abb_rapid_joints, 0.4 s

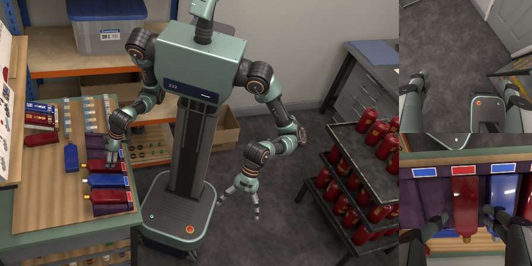R joints -22 -5 133 -17 -101 -41, 317 -277 107, 15 -22 -96, 83 56 0, 62, tips 0 -40 145, 12 39 146, -12 39 146. L joints -10 41 137 32 -93 119, 421 311 212, 43 0 -90, 0 -100 0, 126, tips 0 75 145, 12 -74 147, -12 -74 147. Torso joints 785. Base. Camera 1206 248 1331, -70 -12 -71, -29 95 13
T_ROB_R: MoveAbsJ [-22.4,-5.0,133.5,-17.1,-101.1,-40.8], vmax, fine, tool0;
T_ROB_R: g_MoveTo 62.1;
T_ROB_R: Set_thumb [0.0,-40.1,145.1];
T_ROB_R: Set_index [11.5,39.3,146.4];
T_ROB_R: Set_middle [-11.5,39.0,146.2];
T_ROB_L: MoveAbsJ [-10.2,40.6,136.7,31.9,-92.5,118.5], vmax, fine, tool0;
T_ROB_L: g_MoveTo 126.1;
T_ROB_L: Set_thumb [0.0,75.1,145.4];
T_ROB_L: Set_index [11.5,-74.1,146.5];
T_ROB_L: Set_middle [-11.5,-74.1,146.5];
Set_torso [785.4];
Set_base [0.0,0.0,0.0];

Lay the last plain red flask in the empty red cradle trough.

T_ROB_R: MoveAbsJ [-22.0,-0.9,134.9,-13.5,-104.2,-37.5], vmax, fine, tool0;
T_ROB_R: g_MoveTo 69.0;
T_ROB_R: Set_thumb [0.0,-44.1,145.1];
T_ROB_R: Set_index [11.5,42.3,146.4];
T_ROB_R: Set_middle [-11.5,42.1,146.2];
T_ROB_L: MoveAbsJ [-10.1,40.3,136.7,31.7,-92.8,118.3], vmax, fine, tool0;
Set_base [-0.1,-0.1,0.0];
